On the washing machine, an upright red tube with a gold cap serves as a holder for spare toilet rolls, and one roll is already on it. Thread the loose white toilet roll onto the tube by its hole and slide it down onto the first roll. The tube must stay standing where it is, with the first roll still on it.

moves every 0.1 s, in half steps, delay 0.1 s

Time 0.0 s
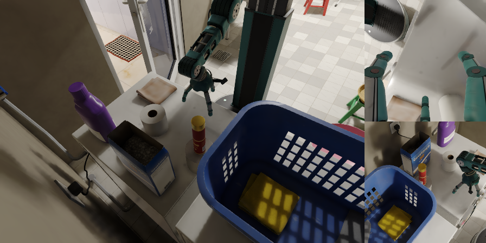C552 R506677419500600500438500422148t500416653i573542653m427542653e530594455

hold
R496498498498504500500
R491496495498512500500
R483492494496522500500
R475486490494530501500
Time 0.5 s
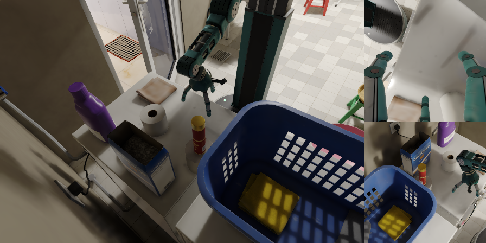C552 R504676418500600498431498428148t500416653i573542653m427542653e528592455

R473484489492536501500
R471482489492536501500
R473484491492536499500
R471482489492536499500
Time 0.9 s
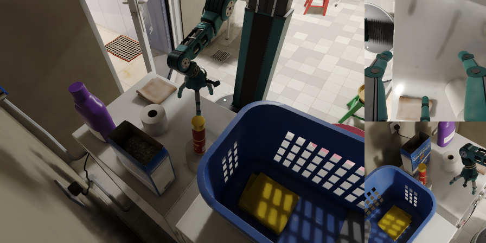C552 R497672415498600493414494450148t500416653i573542653m427542653e524592458

R473484491492536499500
R471482489492536499500
R471482489492536499500
R469478489492536499500
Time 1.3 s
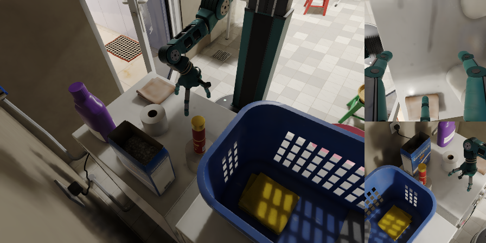C552 R491668413496599488403493476148t500416653i573542653m427542653e521592461

R471480491492536499500
R471478491492536499500
R473478491490534497500
R471478493490534497500
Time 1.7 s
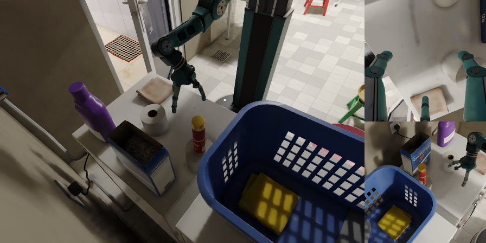C552 R484663411493598483400494503148t500416653i573542653m427542653e519594465

R471478493490536499500
R471476493490536499500
R473474495490536497500
R475474494490534499500
